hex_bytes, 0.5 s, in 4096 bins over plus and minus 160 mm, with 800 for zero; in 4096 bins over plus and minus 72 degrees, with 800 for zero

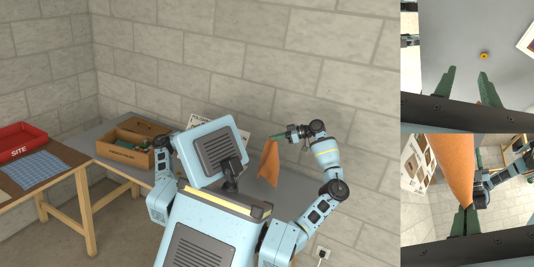R 399 743 1359, -87 42 24, -26 1 -97, 2. L 192 949 1374, 21 97 -12, 48 0 88, 41. Base. Camera 1137, 3 48 88, 100 -6 0

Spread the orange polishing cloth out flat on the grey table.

7227049DB7B88017E1FFF800800800800800800A1678171B7A9
